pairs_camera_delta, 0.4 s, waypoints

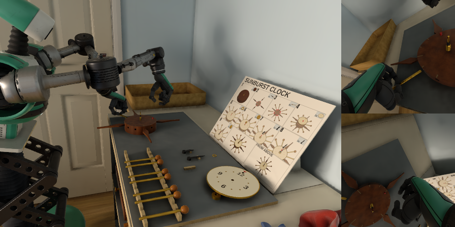R -62 -41 1074, -33 93 -15, 75 36 55, 8, tips 17 31 107, 18 64 108, 7 43 74, -10 40 66, -22 39 60. L -254 9 1186, -2 94 34, -65 24 -72, 0, tips 18 -37 106, 19 -54 109, 6 -45 63, -10 -43 56, -22 -42 50. Base. Camera 457, 3 -94 -34

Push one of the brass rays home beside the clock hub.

R: position x=+0 y=+0 z=+0 grip=-1 index index_x=+0 index_y=+1 index_z=+0 middle middle_x=+0 middle_y=+0 middle_z=+0 ring ring_x=+0 ring_y=-1 ring_z=+0 little little_x=+0 little_y=+0 little_z=+0 | L: position x=+2 y=+0 z=-2 rotation rx=+0.3 ry=+0.1 rz=+0.1 thumb thumb_x=+1 thumb_y=-5 thumb_z=-3 index index_x=+0 index_y=+5 index_z=-3 middle middle_x=+0 middle_y=+0 middle_z=+0 ring ring_x=+0 ring_y=+0 ring_z=+0 little little_x=+0 little_y=+0 little_z=+0 | base forward=+0 left=+0 turn_left=+0.0
